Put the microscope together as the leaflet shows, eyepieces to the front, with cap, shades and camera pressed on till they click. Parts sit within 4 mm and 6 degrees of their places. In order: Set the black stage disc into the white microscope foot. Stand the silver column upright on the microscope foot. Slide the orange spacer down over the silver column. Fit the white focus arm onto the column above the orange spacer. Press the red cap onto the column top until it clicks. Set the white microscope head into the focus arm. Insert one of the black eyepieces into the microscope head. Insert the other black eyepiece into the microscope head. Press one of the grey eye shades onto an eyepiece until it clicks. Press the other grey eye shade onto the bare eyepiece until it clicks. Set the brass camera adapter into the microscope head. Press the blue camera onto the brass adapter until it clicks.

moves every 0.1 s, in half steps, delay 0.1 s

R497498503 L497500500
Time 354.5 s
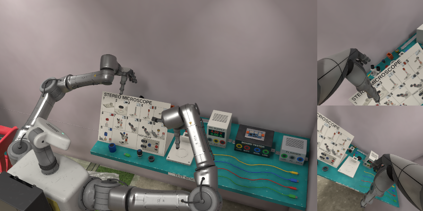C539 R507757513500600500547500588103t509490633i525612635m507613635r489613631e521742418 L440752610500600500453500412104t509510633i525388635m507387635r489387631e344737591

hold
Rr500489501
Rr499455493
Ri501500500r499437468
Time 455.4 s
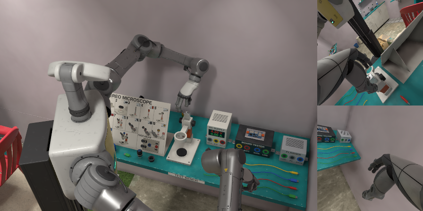C539 R558763444500600500599500515069t512508634i526594636m507594635r489544571e518724354 L513774593495600498565505576062t512488634i526410635m507410635r489456571e460690602

L474444529496536501500
L472450529494536501500
L469458534496536501500
L465468537496536501500
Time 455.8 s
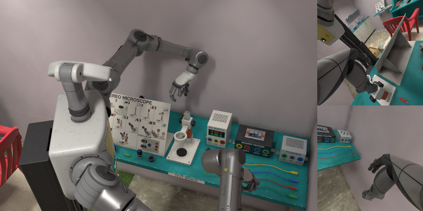C539 R558763444500600500599500515069t512508634i526594636m507594635r489544571e518724354 L507763600494600495583507555062t512488634i526410635m507410635r489456571e457684603

L462482541496536501500
L459498544496536501500
L460512542496536499500
L464526539496536499500
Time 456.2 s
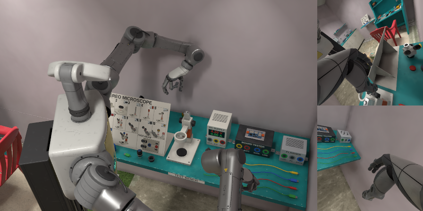C539 R558763444500600500599500515069t512508634i526594636m507594635r489544571e518724354 L499761610493600493595508531062t512488634i526410635m507410635r489456571e453680604

L467536534498536500500
L468544532498536500500
L472548529496536499500
L471552527496536499500
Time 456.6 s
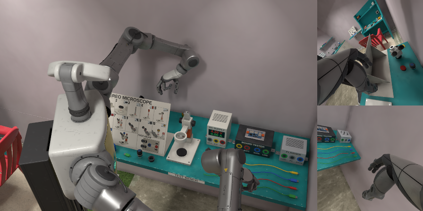C539 R558763444500600500599500515069t512508634i526594636m507594635r489544571e518724354 L492770617491599492600509503062t512488634i526410635m507410635r489456571e450681605

L473554527498536498500
L473554527498536498500
L473552525496536499500
L473552525496536499500
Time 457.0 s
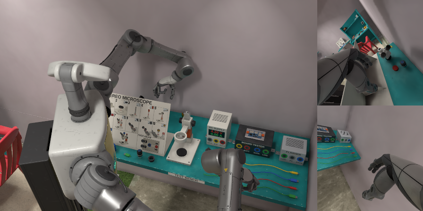C539 R558763444500600500599500515069t512508634i526594636m507594635r489544571e518724354 L487782624490599491597508476062t512488634i526410635m507410635r489456571e449685606

L473554527498536498500e502514500
L473552527498534498500
L473552527498534498500
L473554527496536499500
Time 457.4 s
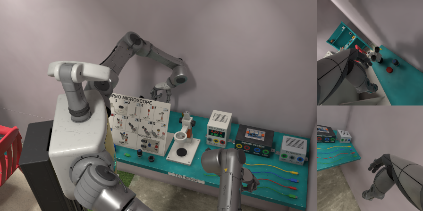C539 R558763444500600500599500515069t512508634i526594636m507594635r489544571e518724354 L481795630488599490587506451062t512488634i526410635m507410635r489456571e448688606

L473554527496536499500
L473552525498536498500
L473552525498536498500
L473552527496536499500
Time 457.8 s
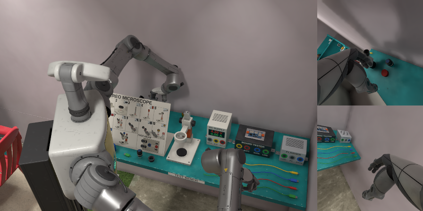C539 R558763444500600500599500515069t512508634i526594636m507594635r489544571e518724354 L476807636485598491570504429062t512488634i526410635m507410635r489456571e447692607

L473552527496534499500
L475552524497530497500
L481550517499524496500
L490544509500514498500
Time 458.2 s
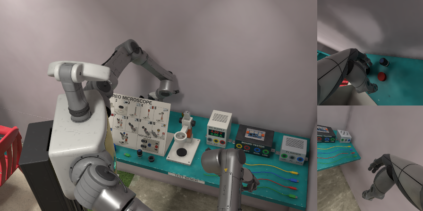C539 R558763444500600500599500515069t512508634i526594636m507594635r489544571e518724354 L470819642484598491551500414062t512488634i526410635m507410635r489456571e445698607

L495532503
L498522498
L500514498502500500500
L500508498
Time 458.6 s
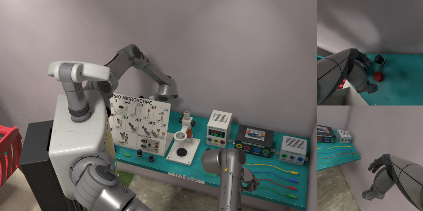C539 R558763444500600500599500515069t512508634i526594636m507594635r489544571e518724354 L470827643483598491547500412062t512488634i526410635m507410635r489456571e446704606

L497504497
hold
hold
hold
L500508498t501497500i500504500m500504500
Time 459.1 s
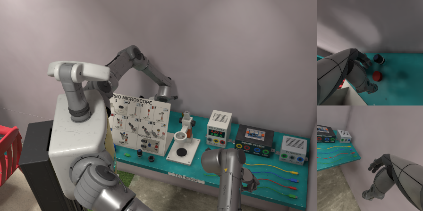C539 R558763444500600500599500515069t512508634i526594636m507594635r489544571e518724354 L469828643483598492547500412062t512488634i526410635m507410635r489456571e447705606

L499520496t501496500i500505500m500505500
L497526497t501496500i500505500m500505500
L498526498t501496500i500505500m500505500
L498520498t501496500i500505500m500505500
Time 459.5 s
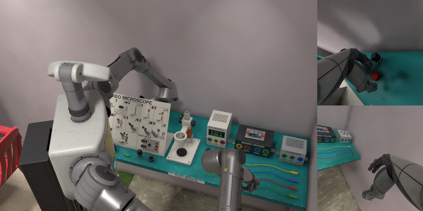C539 R558763444500600500599500515069t512508634i526594636m507594635r489544571e518724354 L470832643483598491547500412054t513485634i526415635m507415635r489456571e448709605

L499514496t501496500i500505500m500505500
L499506496t501496500i500505500m500505500
Lt501496500i500504500m500505500
Lt501496500i500505500m500505500
